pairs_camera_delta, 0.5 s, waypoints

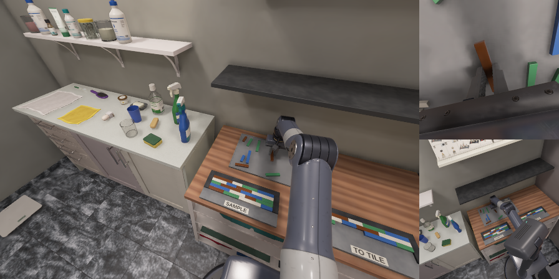R 358 79 895, 1 68 73, -97 -17 18, 15. Base. Camera 1535, 0 -73 -69

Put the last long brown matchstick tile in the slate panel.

position x=+78 y=+94 z=-126 rotation rx=+0.1 ry=-23.5 rz=-22.0 grip=-15 | base forward=+0 left=+0 turn_left=+0.0
